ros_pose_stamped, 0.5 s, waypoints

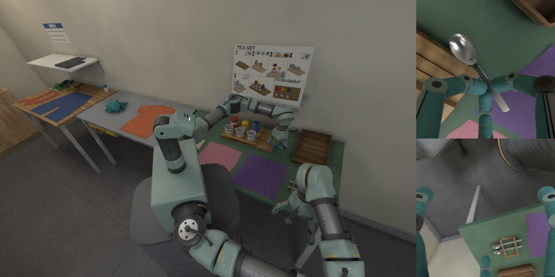R 410 -191 197, 0 0 -100, 0 100 0, 142, tips 0 -82 147, 71 41 147, -71 41 147. L 568 281 73, -4 9 -99, 41 -91 -10, 5, tips 0 16 132, 7 -3 132, -7 -4 132. Base. Camera 120 -455 892, 5 75 -66, 98 -18 -13
right_pose: {position: {x: 0.4100, y: -0.1914, z: 0.1967}, orientation: {x: 0.000, y: -1.000, z: 0.000, w: 0.001}}
right_gripper: {position: 0.1421}
right_thumb: {thumb_x: 0.0000, thumb_y: -0.0818, thumb_z: 0.1467}
right_index: {index_x: 0.0707, index_y: 0.0408, index_z: 0.1467}
right_middle: {middle_x: -0.0707, middle_y: 0.0408, middle_z: 0.1467}
left_pose: {position: {x: 0.5681, y: 0.2810, z: 0.0728}, orientation: {x: -0.977, y: -0.208, z: 0.013, w: 0.049}}
left_gripper: {position: 0.0048}
left_thumb: {thumb_x: 0.0000, thumb_y: 0.0156, thumb_z: 0.1321}
left_index: {index_x: 0.0066, index_y: -0.0034, index_z: 0.1324}
left_middle: {middle_x: -0.0070, middle_y: -0.0041, middle_z: 0.1323}
base: {forward: 0.0000, left: 0.0000, turn_left: 0.000}

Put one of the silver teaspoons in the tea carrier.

right_pose: {position: {x: 0.4099, y: -0.1913, z: 0.1968}, orientation: {x: 0.000, y: -1.000, z: 0.000, w: 0.001}}
left_pose: {position: {x: 0.5595, y: 0.3929, z: 0.0555}, orientation: {x: -0.905, y: -0.392, z: 0.045, w: 0.159}}
left_gripper: {position: 0.0000}
left_thumb: {thumb_x: 0.0000, thumb_y: 0.0123, thumb_z: 0.1303}
left_index: {index_x: 0.0026, index_y: -0.0009, index_z: 0.1296}
left_middle: {middle_x: -0.0030, middle_y: -0.0013, middle_z: 0.1295}
